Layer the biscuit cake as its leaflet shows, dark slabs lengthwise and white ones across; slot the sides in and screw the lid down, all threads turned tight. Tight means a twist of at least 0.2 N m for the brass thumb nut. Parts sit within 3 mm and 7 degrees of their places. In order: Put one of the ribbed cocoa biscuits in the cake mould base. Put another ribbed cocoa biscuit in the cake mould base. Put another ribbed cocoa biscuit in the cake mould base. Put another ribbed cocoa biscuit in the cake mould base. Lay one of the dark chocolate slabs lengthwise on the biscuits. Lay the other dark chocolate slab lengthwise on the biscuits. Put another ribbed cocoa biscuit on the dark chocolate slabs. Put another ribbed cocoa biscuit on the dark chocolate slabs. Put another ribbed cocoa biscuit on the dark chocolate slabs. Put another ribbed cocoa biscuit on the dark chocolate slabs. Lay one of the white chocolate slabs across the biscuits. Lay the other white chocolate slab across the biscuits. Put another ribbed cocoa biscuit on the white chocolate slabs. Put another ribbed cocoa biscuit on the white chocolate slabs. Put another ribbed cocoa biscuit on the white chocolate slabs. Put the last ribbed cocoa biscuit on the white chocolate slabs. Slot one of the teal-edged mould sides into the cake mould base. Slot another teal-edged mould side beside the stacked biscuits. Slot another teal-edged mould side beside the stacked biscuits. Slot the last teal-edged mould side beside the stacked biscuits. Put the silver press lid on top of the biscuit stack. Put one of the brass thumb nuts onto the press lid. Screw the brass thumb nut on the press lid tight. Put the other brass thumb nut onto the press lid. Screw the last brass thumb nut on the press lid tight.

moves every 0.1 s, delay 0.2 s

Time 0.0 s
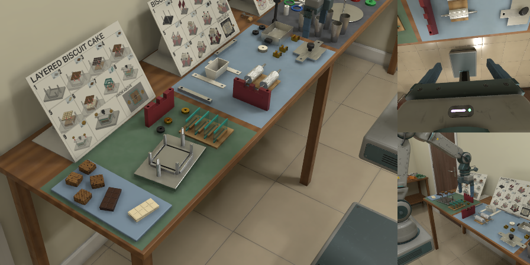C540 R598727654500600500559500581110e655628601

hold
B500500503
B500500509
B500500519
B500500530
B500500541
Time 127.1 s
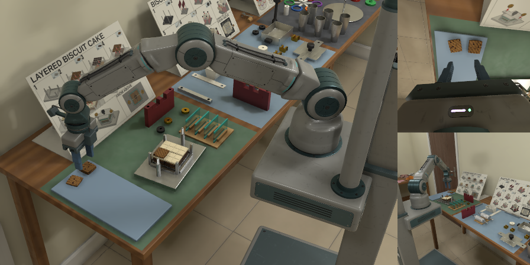C540 R417777543501600500539500592050e498682547

R493512498
R498507500
hold
R500502500
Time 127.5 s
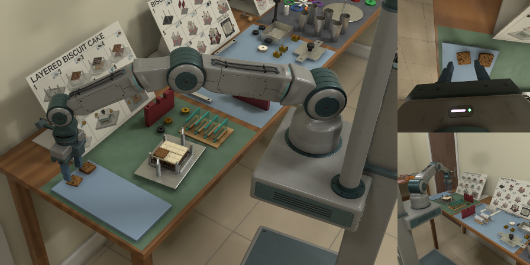C540 R410785541500600500537500593050e493697546

hold
hold
hold
hold
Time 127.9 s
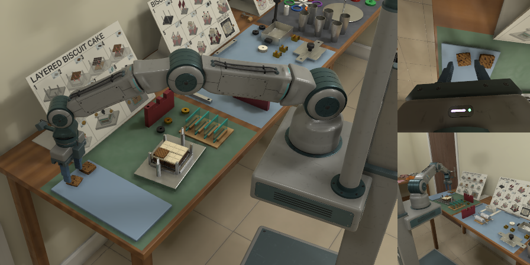C540 R410786541500600500537500593050e493697546

R500504501500499500500
R500509501500498500500
R500513501500497500500
R500513500500497500500
R500511500
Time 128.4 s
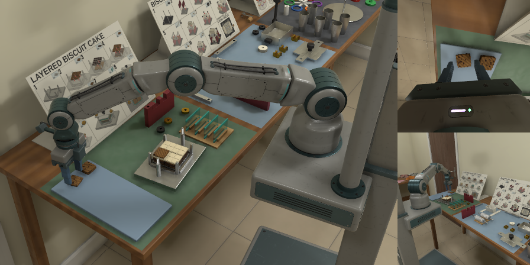C540 R410788541500600500535500593050e493699546

R500507500
R500503500
hold
R500500501500500500484
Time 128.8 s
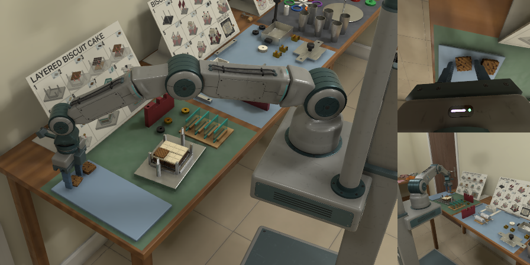C540 R410792541500600500533500594050e492702546

hold
hold
hold
hold
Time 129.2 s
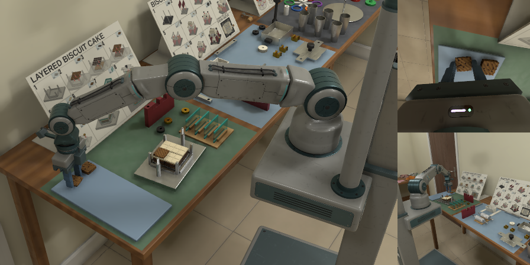C540 R410792542500600500533500594039e492702546

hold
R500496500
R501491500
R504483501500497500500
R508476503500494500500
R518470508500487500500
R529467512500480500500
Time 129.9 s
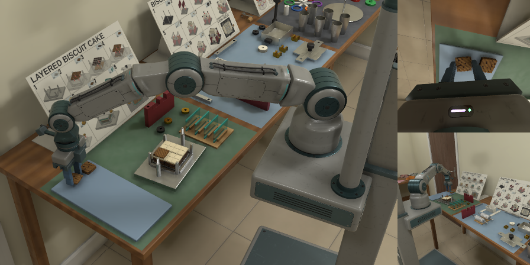C540 R410790542500600500533500594039e493699546

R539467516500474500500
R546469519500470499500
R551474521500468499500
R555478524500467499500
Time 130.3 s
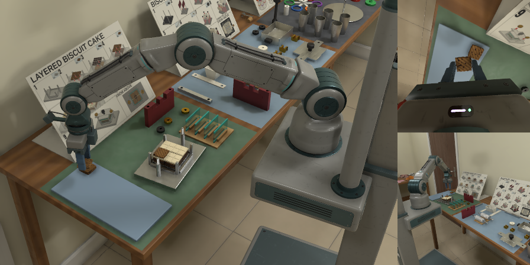C540 R421776546499600500507500600040e500677550

R557485525500467499500
R557491526500467500500
R557498526500468500500
R556503526500469499500
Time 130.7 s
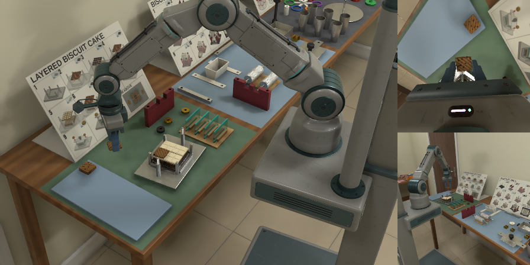C540 R443767555499600500461500592039e514656560

R552509525500471499500
R546513523500474499500
R537515519500479500500
R527516514500484500500
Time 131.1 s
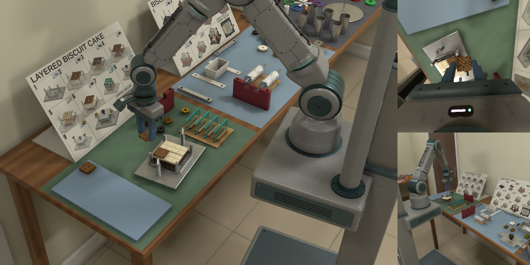C540 R466768565500600500425500566039e527645569

R516515509500490500500
R509512505501495500500
R504508502
R501505500
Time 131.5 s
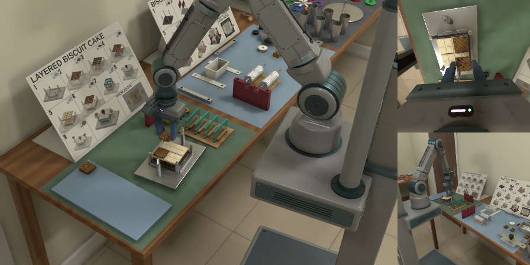C540 R478774571499600499411500546039e530644575

R500503500
hold
R500500500
hold
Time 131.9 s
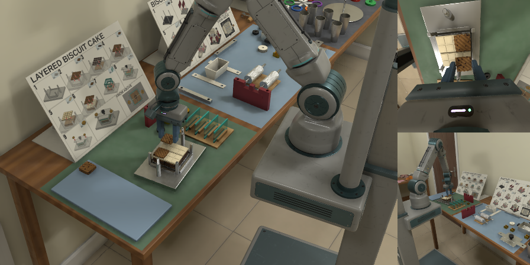C540 R479777572500600500410500545039e529645575

hold
hold
R500500500
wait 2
R500505499
R499509499500499500500
R499511499
R499510499
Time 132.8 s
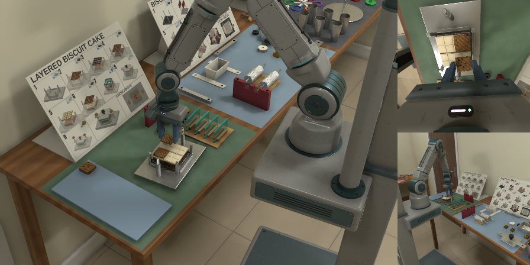C540 R479778572500600500411499545039e529646575

R500508499
R500505499
hold
hold
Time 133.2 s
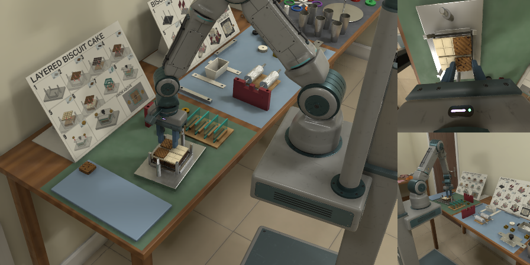C540 R479782571500600500410500544039e525648575

R500501500500500500510
R500501500500500500506
hold
hold
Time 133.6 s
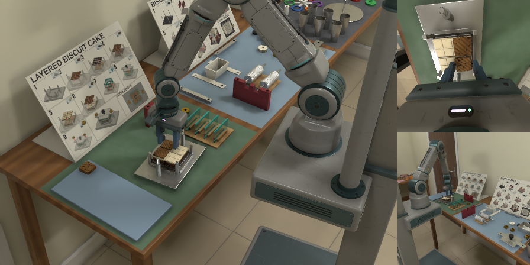C540 R479782571500600500410500544048e525649575

R500499500
R500496500
R499491500
R494481498500501500500
R486473496500502500505
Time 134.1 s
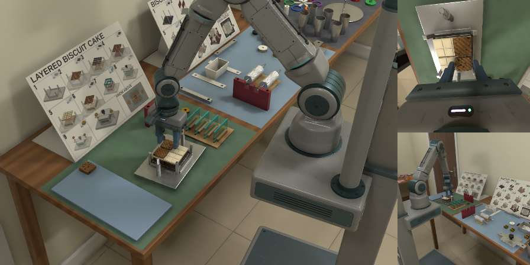C540 R479782571500600500410500544045e525648575

R470472492500504500500
R454476487499505500500
R442483483499506499500
R438490481500506499500
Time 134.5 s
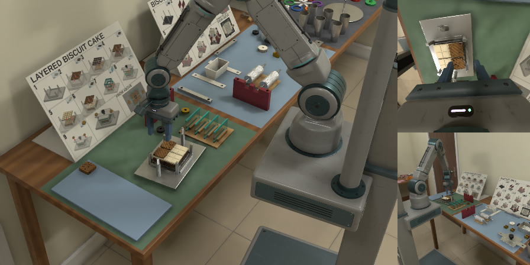C540 R470771569499600500412499547050e528645573

R437498481500505500500
R437506482500504501500
R439515484500504501500
R443522485500504501500
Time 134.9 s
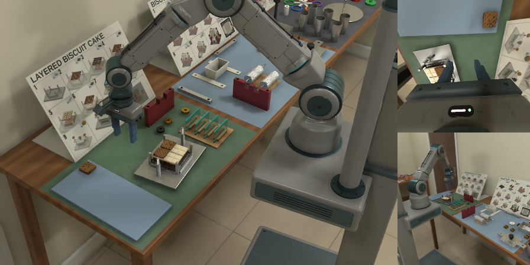C540 R445768561501600500416501554050e517655570

R452527487
R463528490500501501500
R477524494
R488519497
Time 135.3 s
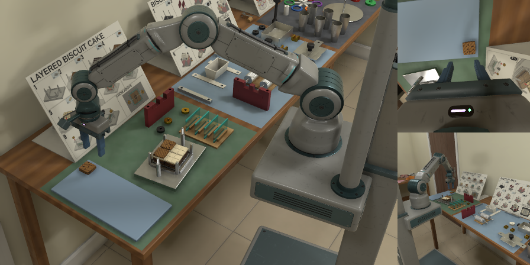C540 R423777556500600499418501558050e502675565

R495512500
R498506501
R500503501
hold
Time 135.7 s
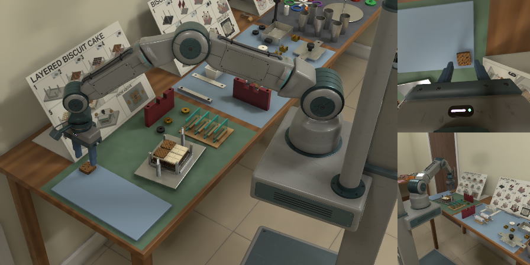C540 R418784555500600500418500558050e497686563

R500501500
hold
hold
hold
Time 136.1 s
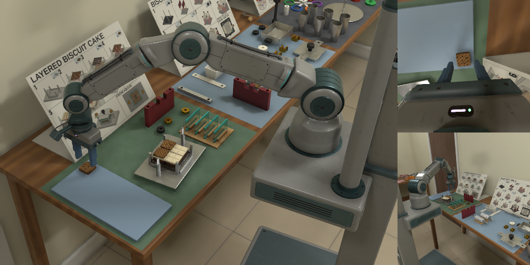C540 R418785555499600500418500558050e496687563

R501504500
R501509500
R501512500
R500512500500499500500
R500510500
